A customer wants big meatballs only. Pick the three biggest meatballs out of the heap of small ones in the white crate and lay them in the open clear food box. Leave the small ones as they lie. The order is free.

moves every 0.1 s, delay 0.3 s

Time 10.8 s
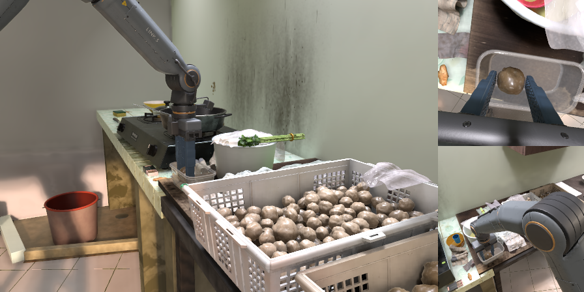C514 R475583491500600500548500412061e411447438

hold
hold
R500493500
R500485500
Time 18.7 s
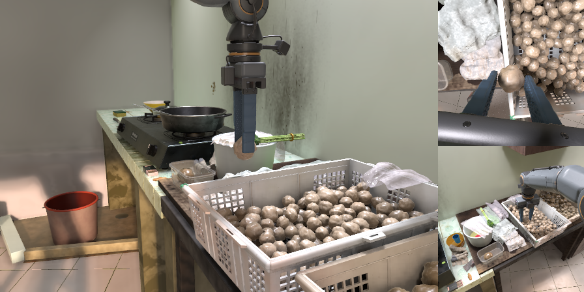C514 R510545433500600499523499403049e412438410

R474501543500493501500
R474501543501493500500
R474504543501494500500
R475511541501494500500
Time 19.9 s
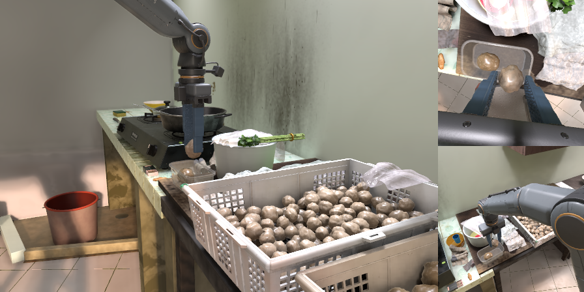C514 R482561479500600499547500412048e406439427

hold
R500511500
R500522500500499500500
R500531500
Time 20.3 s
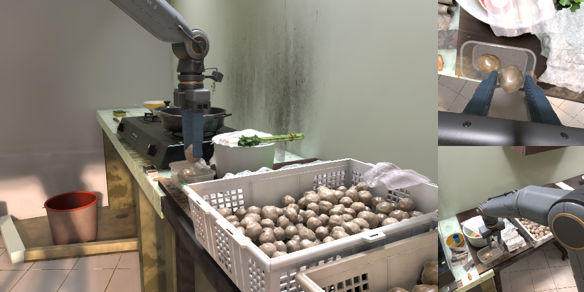C514 R482562479500600500547500412048e406439427

R500532501
R500528501
R500519500
R500514499
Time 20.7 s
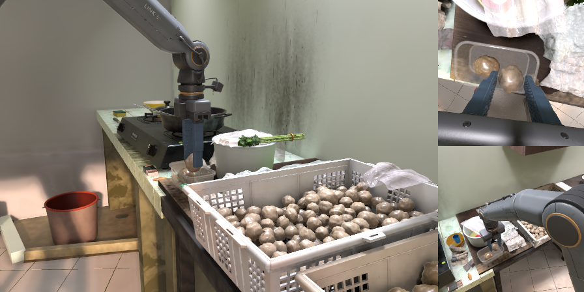C514 R482573479500600500548500412048e410443431

R500512500501500499510
R500507500500500500505
R500502500500500500500
hold
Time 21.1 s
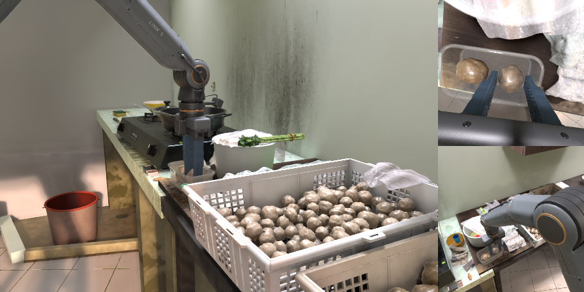C514 R482581479500600500548500412048e413445432

hold
hold
hold
hold
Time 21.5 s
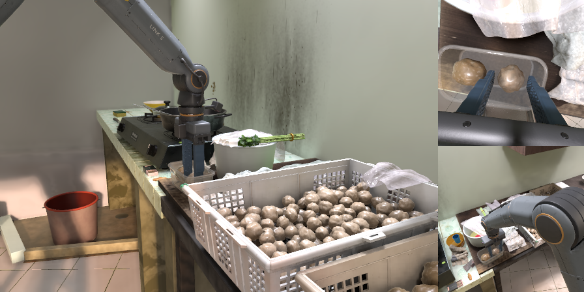C514 R482582479500600500548500412053e413445433

R500499500
R500493500
R500486500
R500478500
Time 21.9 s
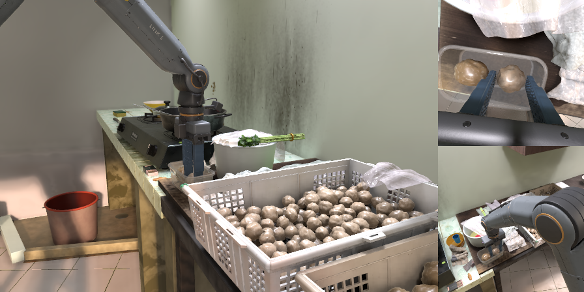C514 R482582479500600500548500412053e413445433

R500471500500500500497
R501461500500500500496
R501454500
R505451497500499500500
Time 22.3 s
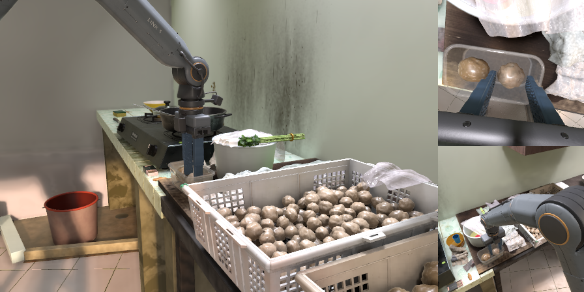C514 R482575479500600500548500412053e409442430

R512453493500498500500
R524463486499498501500
R535476480499498501500
R542489476500498500500
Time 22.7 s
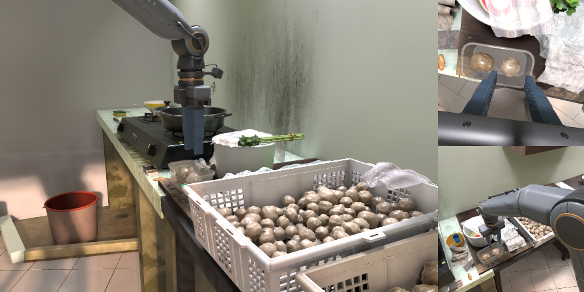C514 R483555478501600501549500413049e403437425

R543497474500498500497
R544500474499498500500
R545501474499498499497
R545501474500498499500
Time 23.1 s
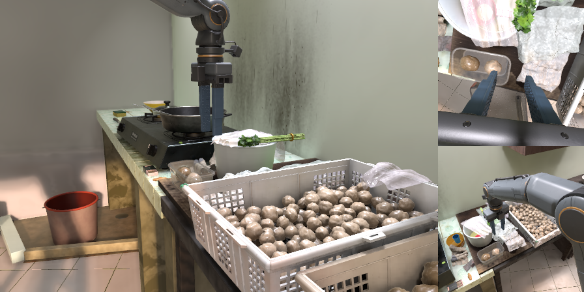C514 R499545469500600501552501415049e412441423

R545502474501498500500
R544504475
R544506475501499500500
R544508474502498501500
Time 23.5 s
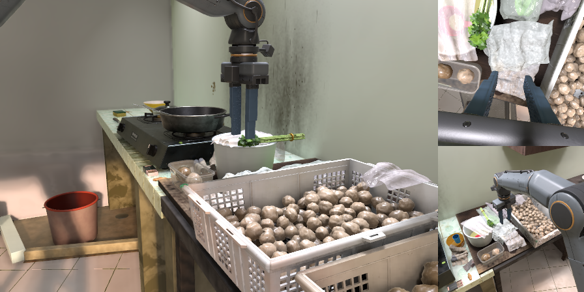C514 R519546458499600501555501416046e425450420

R544509474503498501500
R544511475502498501500
R543512475502498500500
R539516478
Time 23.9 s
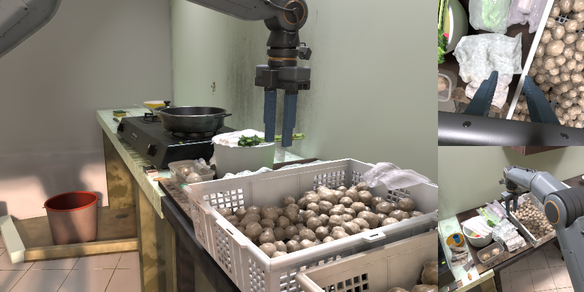C514 R538548446497600503557504418046e441464417

R533518482501499499500
R522520490
R510517496
R503508500
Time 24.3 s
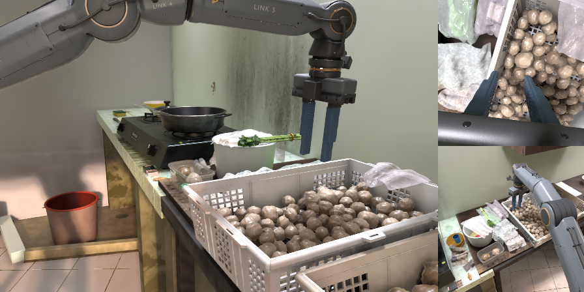C514 R556554436496600506559507419046e456489413

hold
hold
hold
R500509501501500501500
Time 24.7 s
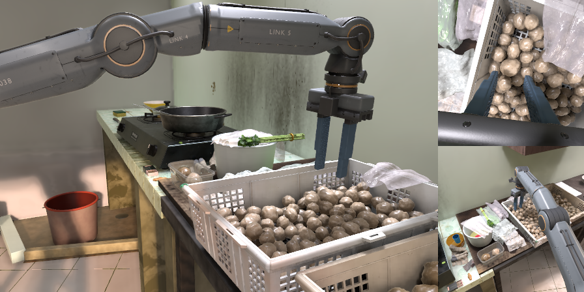C514 R560560434497600507559507420046e458494413

R499519502501500502500
R499524502501500503500
R499521503
R499519502500500501500
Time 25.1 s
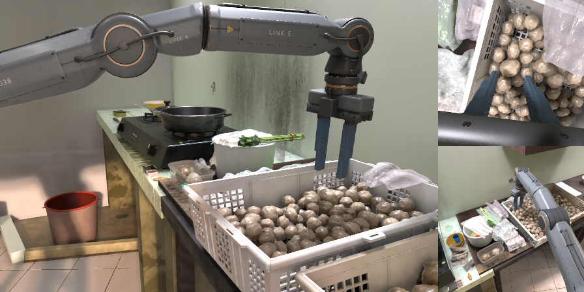C514 R560563435496600507559508420046e459497413

R498514502
R499513501
R499510501
R500506500
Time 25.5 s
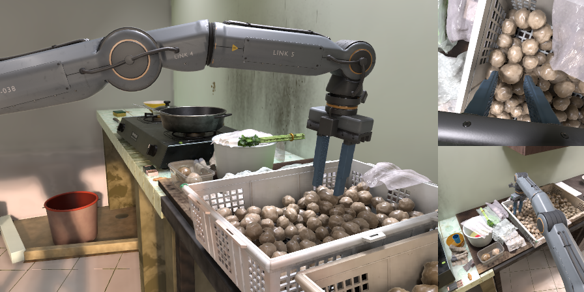C514 R560572436493599508559510420046e460500413

hold
hold
R500501500500500500497
R500500500500500500496
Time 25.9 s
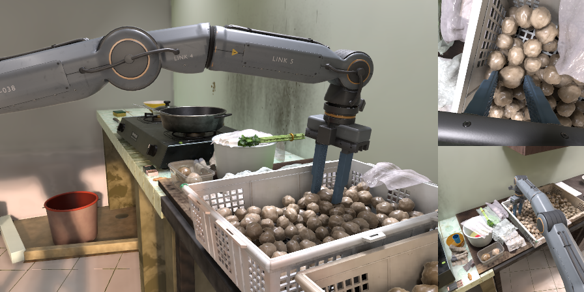C514 R559575436493599508559510420046e460500413

hold
R500500500500500500497
hold
hold
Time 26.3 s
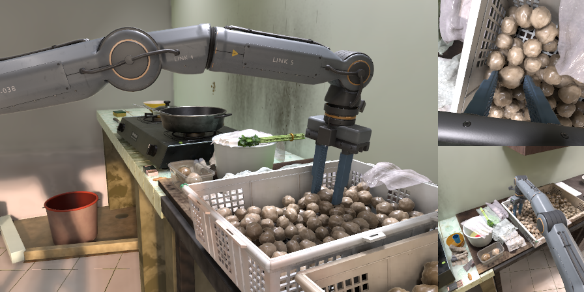C514 R559576436493599508559511420043e460500413

hold
hold
hold
hold
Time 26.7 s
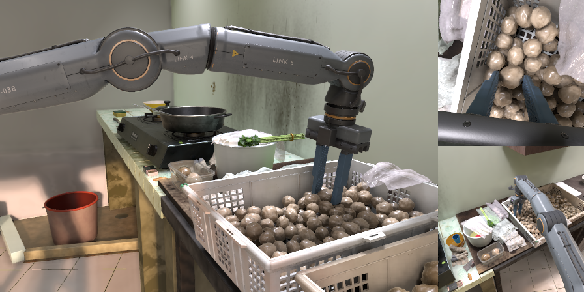C514 R559576436493599508559511420042e460500413

hold
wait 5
R500493500
R500484500
R500474500
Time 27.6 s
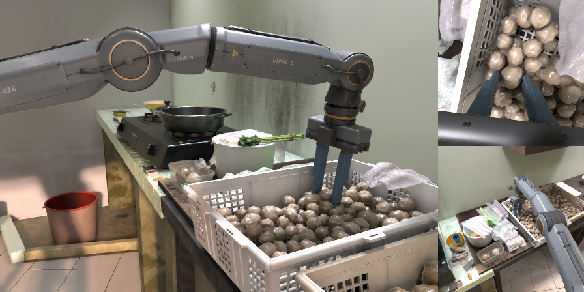C514 R559576436493599508559511420042e460500413

R499468501
R493461505500496499500
R485458510499490499497
R476464515499486498496
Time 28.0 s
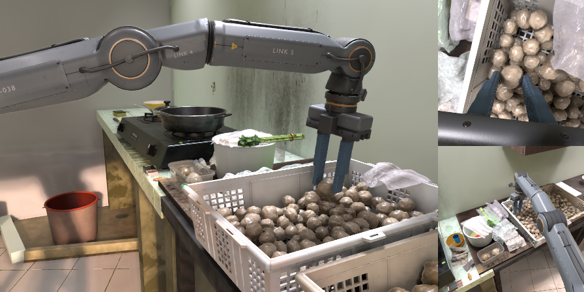C514 R559565436493599508559510420042e460499413

R470478519499483498508
R465484520498482497500
R465488522498482497500
R464489522498482497500
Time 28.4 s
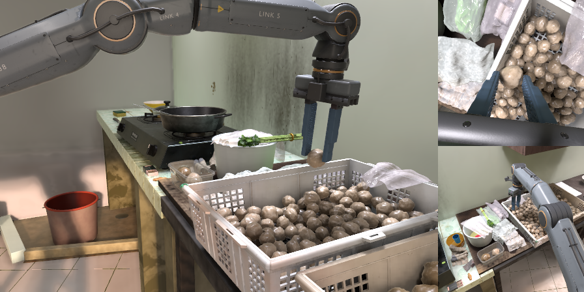C514 R548550443495600505576507436041e450477416

R464491522498482498500
R464493523498482499500
R464495523499482499500
R463496523499482499500
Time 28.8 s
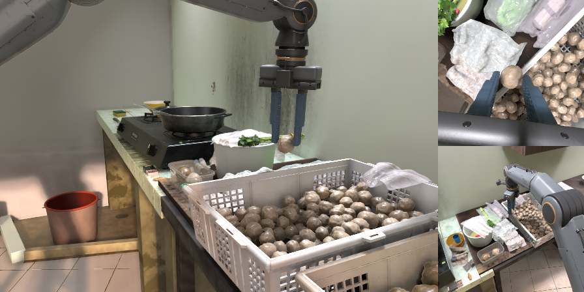C514 R534546452499600502590502456041e435458420

R463497523500482500500
R464500524500482501500
R463501523500482501500
R463501523500482500500
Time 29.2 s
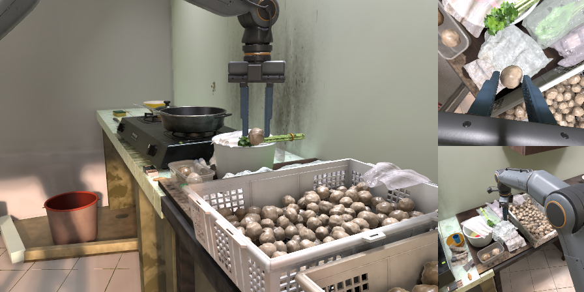C514 R518545462501600500598499483041e423448422

R463501523500482500500
R463502524500482501500
R464503523500482501500
R465509522500482501500
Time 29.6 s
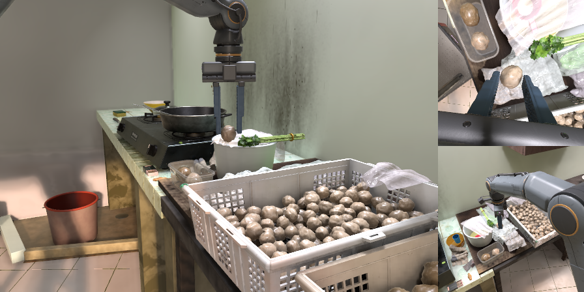C514 R501545472501600500599499511041e412442425

R467516521500482501500
R474526517500485500500
R481532512501488500500
R488529507501493501500
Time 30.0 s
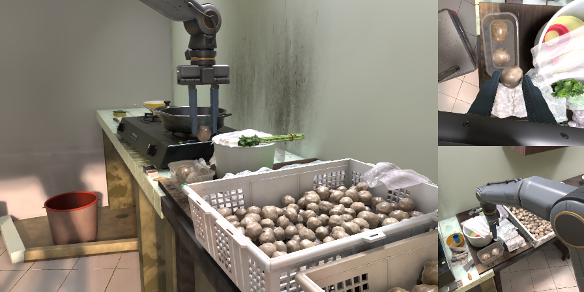C514 R486550482500600499593500538041e405438427

R494521503
R498511502
hold
hold
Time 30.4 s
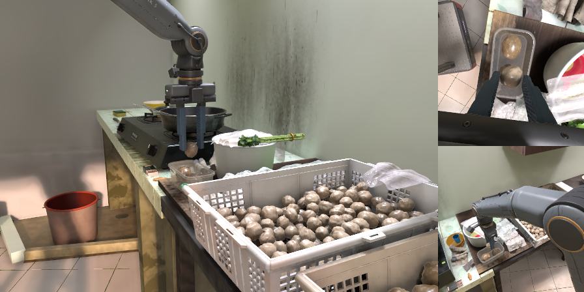C514 R480562485499600500588500548041e406440430

hold
R499509499500499500500
R499519499500498500500
R499524500500497499500
R499523500
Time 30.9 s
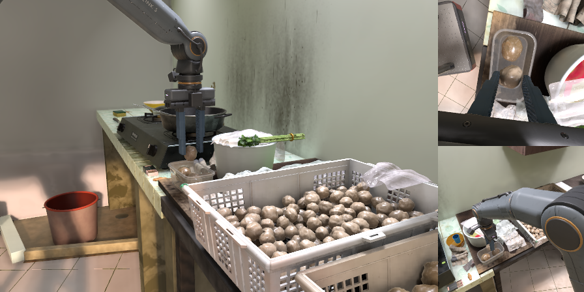C514 R480564485499600500587500549041e406440431

R499519500500499500500
R500516500
R500514500
R500513500
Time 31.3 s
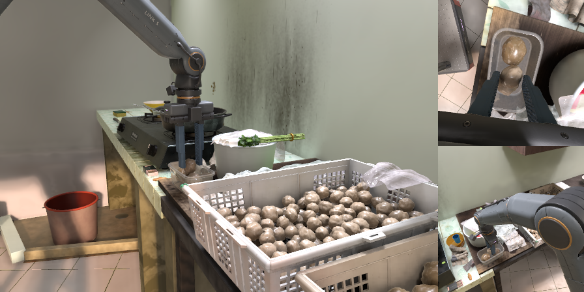C514 R479574485500600500586500551041e409443433

R500512500
R500511500500500500510
R500507500500500500505
hold
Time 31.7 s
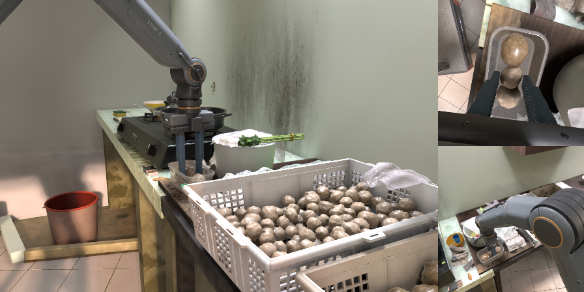C514 R479580485500600500586500551041e412445435

hold
hold
hold
hold
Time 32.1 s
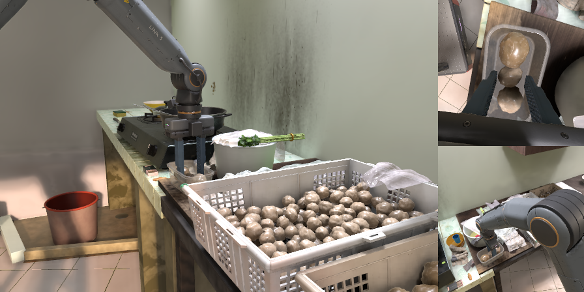C514 R479582485500600500586500551046e412446436

hold
R500494500
R500488500
R500485500
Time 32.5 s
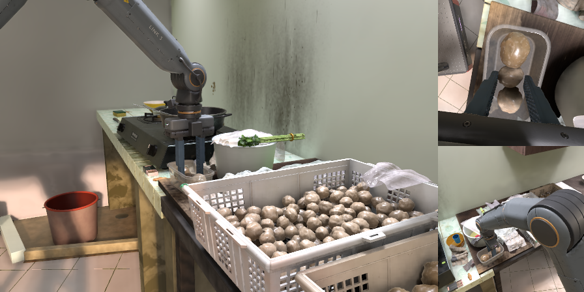C514 R479582485500600500586500551046e412446436

R500484500
R500479500
R500471500500500500534
R499462499
